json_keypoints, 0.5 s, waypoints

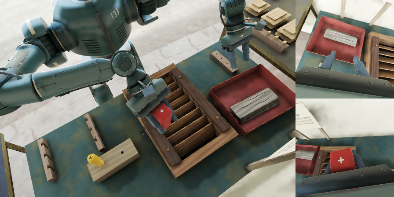R 550 3 275, 68 17 -71, 23 -97 -1, 42. L 462 415 188, 57 0 -82, 0 -100 0, 56. Base. Camera 695 -104 743, -46 19 -87, 51 86 -8
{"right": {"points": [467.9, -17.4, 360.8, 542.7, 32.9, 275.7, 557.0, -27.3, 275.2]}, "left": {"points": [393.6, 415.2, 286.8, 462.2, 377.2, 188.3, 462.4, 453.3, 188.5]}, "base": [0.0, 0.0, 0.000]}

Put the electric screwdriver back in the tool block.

{"right": {"points": [431.5, -167.3, 337.0, 515.8, -140.5, 251.9, 515.8, -192.6, 251.4]}, "left": {"points": [393.3, 415.1, 286.8, 461.9, 377.1, 188.3, 462.1, 453.3, 188.5]}, "base": [0.0, 0.1, 0.000]}
